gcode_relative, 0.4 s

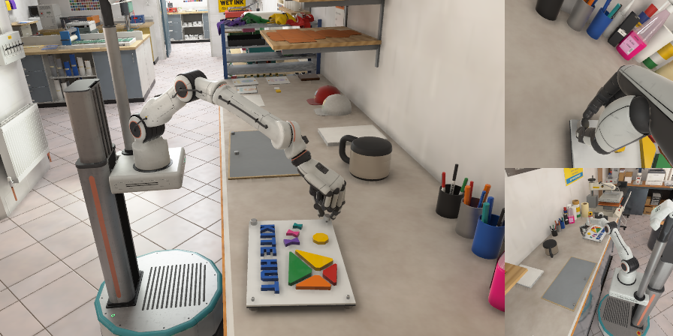R 692 -536 60, 1 -1 -100, 82 -57 2, 6, tips 22 47 177, 22 86 179, 9 63 93, -14 59 83, -31 58 75. Base. Camera 379 -1636 764, 6 90 -43, 100 -9 -4

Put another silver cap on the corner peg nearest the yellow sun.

G91 G1 X-0.2 Y0.0 Z-7.3 A0.0 B0.0 C0.0 S0.0
